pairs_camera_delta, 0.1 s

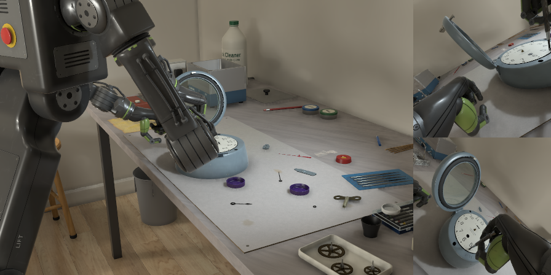R -40 -25 1382, 13 91 38, 80 -33 51, 0, tips 17 35 107, 19 53 108, 7 45 63, -10 43 56, -22 41 51. L -130 13 1586, 40 89 22, -86 45 -23, 3, tips 17 -34 107, 18 -60 107, 6 -43 74, -10 -40 66, -21 -39 59. Base. Camera 554, -4 -94 -33

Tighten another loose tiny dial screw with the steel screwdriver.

R: position x=-1 y=+2 z=+0 rotation rx=-0.5 ry=+1.2 rz=+0.1 thumb thumb_x=+2 thumb_y=+13 thumb_z=-7 index index_x=+3 index_y=-12 index_z=-8 ring ring_x=+0 ring_y=+0 ring_z=+0 little little_x=+1 little_y=+0 little_z=+1 | L: position x=+0 y=+0 z=+0 rotation rx=+0.1 ry=+0.0 rz=+0.1 grip=+1 thumb thumb_x=+0 thumb_y=+0 thumb_z=+0 index index_x=+0 index_y=+0 index_z=+0 middle middle_x=+0 middle_y=+0 middle_z=-1 ring ring_x=+0 ring_y=+0 ring_z=+0 little little_x=+0 little_y=+0 little_z=+0 | base forward=+0 left=+0 turn_left=+0.0
